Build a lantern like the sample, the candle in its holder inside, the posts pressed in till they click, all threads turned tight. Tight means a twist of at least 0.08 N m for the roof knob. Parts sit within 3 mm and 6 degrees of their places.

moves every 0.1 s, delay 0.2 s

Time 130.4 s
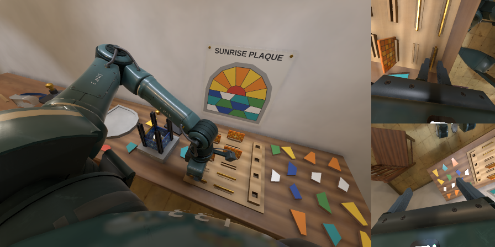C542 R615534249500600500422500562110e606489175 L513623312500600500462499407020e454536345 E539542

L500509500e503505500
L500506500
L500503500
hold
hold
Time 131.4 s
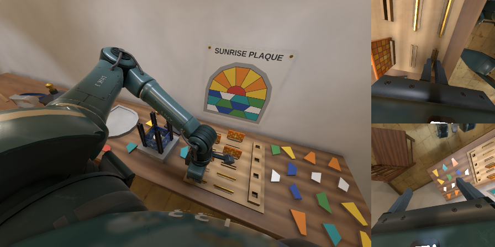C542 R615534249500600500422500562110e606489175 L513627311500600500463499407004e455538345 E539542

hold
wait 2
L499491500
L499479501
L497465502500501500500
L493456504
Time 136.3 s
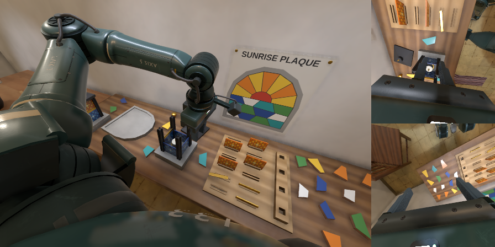C542 R615534249500600500422500562110e606489175 L514587326503599515437514424042e442520340 E539542

L512509491509513501500
L512509491509513502500e528492502
L513509491509514502500
L513509492509514502500
L512510492509513502500
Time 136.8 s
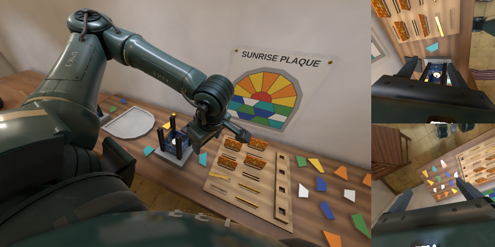C542 R615534249500600500422500562110e606489175 L520591322506596528421522443082e455517342 E539542

L511510492509513503500
L510511492509513504500
L510512493509513504500
L510513494509512504500
L509514495509512504500
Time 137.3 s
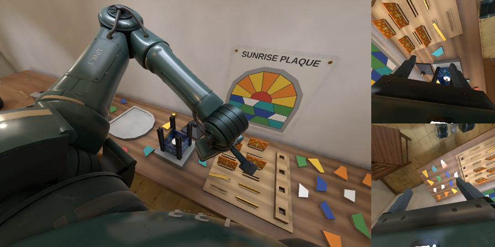C542 R615534249500600500422500562110e606489175 L527597317510590543407524471082e472517341 E539542

L508514496509512505500
L506515496510512505500
L506516497510512505500
L505516497510512506500
L504516499510511507500
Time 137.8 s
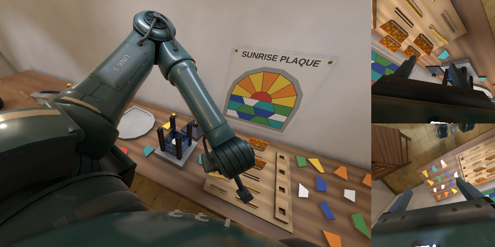C542 R615534249500600500422500562110e606489175 L531604315513583554402519494082e489521338 E539542

L503517499510511507500
L502517500510511507500e527509487
L501517501509510507500e524510487
L501516501507507505500e519512489
L500515500504504503500
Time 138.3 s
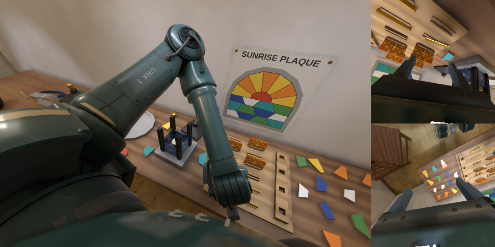C542 R615534249500600500422500562110e606489175 L532613314515574566402505517082e503526332 E539542

L500510500502502502500
L500506500
hold
hold
L500500500
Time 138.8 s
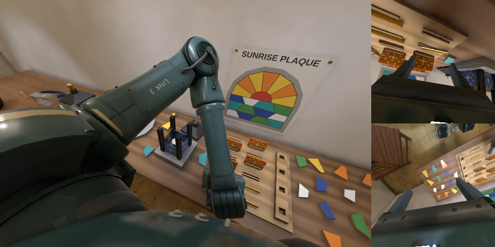C542 R615534249500600500422500562110e606489175 L533619314516571569403499523082e507530330 E539542

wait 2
L500505500
L501511500
L501513499500499500500
L500511499
L500507500
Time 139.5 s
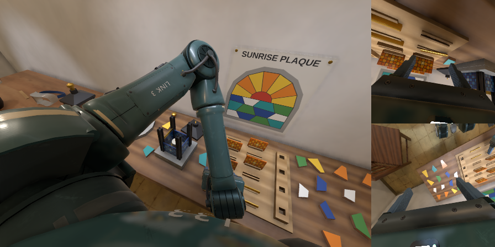C542 R615534249500600500422500562110e606489175 L533622314515571569403500522082e508533330 E539542

hold
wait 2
L500500500
L500502500
L500504500
L500504500
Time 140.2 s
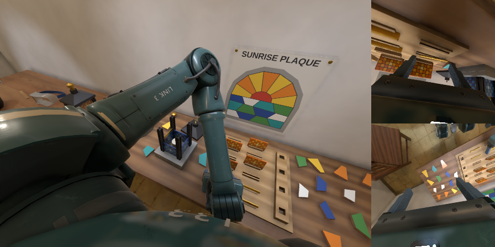C542 R615534249500600500422500562110e606489175 L533625314515571569402500522082e509534329 E539542

L500503500
hold
hold
hold
L500500500500500500484
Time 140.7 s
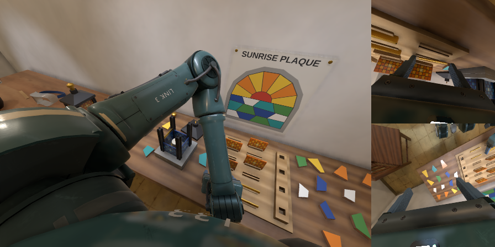C542 R615534249500600500422500562110e606489175 L533626314515571569402500522082e509535329 E539542

hold
hold
hold
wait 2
L499492500
L499483500
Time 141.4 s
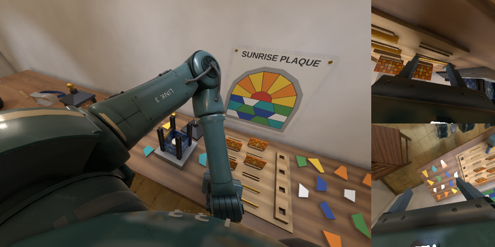C542 R615534249500600500422500562110e606489175 L533626314515571569402500522070e509535329 E539542

L500479499496500502500
L500482498491501504500
L499485498487501506500
L499486498484501507500
L499486497483501507500
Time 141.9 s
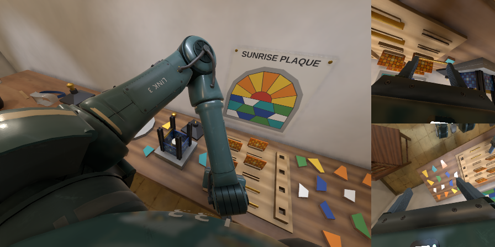C542 R615534249500600500422500562110e606489175 L532618314513577562403498523070e501525333 E539542

L500486497483501507500
L500486498484502507500
L501485499484502507500
L501485499483501507500
L502486500483501507500
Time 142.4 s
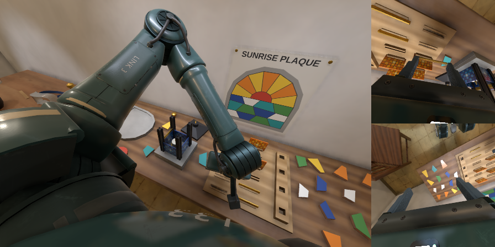C542 R615534249500600500422500562110e606489175 L532610313503593536404493527070e485517338 E539542

L504488503483502506500
L506490505483502506500
L507495507483502506500e492507504
L507500507483502506500
L506506506483502506500
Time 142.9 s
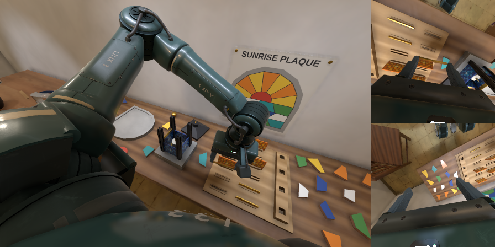C542 R615534249500600500422500562110e606489175 L534604314492600506406491532070e476518341 E539542

L505510505484502505500
L503513503484502505500
L502514501483502505500
L502515499483501505500
L501515498483501505500
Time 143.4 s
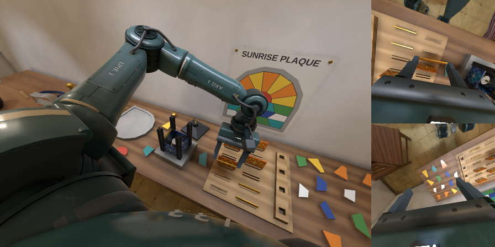C542 R615534249500600500422500562110e606489175 L537608317482595475408493538070e478530343 E539542

L500514498483502505500
L499514498483502505500
L499514497483501505500
L499514497484501505500
L500514498488501503500
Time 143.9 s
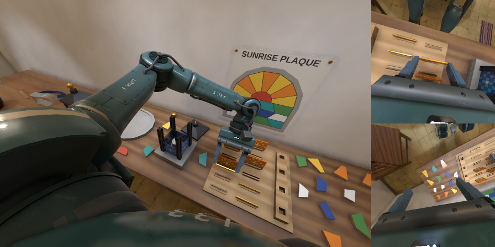C542 R615534249500600500422500562110e606489175 L537616315472578445409498542070e483544343 E539542

L500513498492501502500
L500510499
L500507500
L499505501
hold
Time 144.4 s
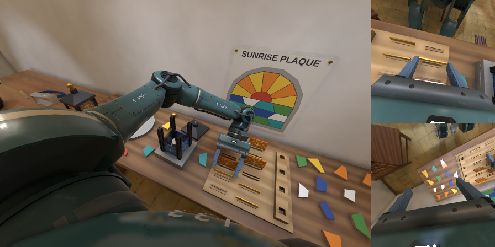C542 R615534249500600500422500562110e606489175 L537622315469569435410500543070e487552341 E539542

L500501500
hold
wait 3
L500502500
L500505500500500501500e504500498
L500506499
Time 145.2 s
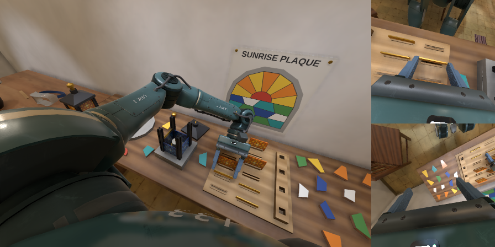C542 R615534249500600500422500562110e606489175 L537623315469570435410500543070e487552340 E539542

L501505499
L500504500501500501500
hold
hold
hold
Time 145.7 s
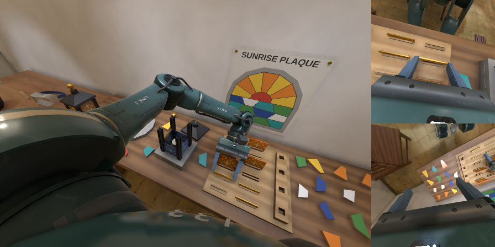C542 R615535249500600500422500562110e606489175 L537626315468570436410498543070e488553340 E539542

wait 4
L500501500
L500503500
L500506500
L500507500
L500498500
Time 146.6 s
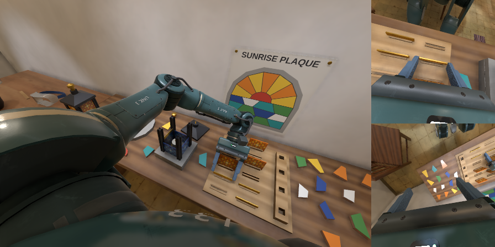C542 R615535249500600500422500562110e606489175 L537627315468570436410498543070e488553340 E539542

L500496500
hold
hold
hold
hold
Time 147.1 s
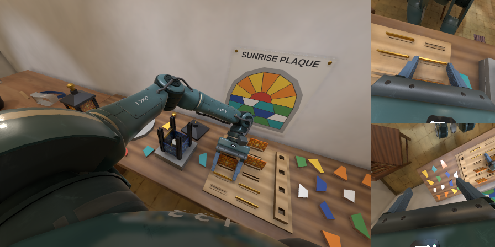C542 R615535249500600500422500562110e606489175 L537626315468570436410498543070e488553340 E539542

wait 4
L501498500
L501497500
L500497500
hold
hold
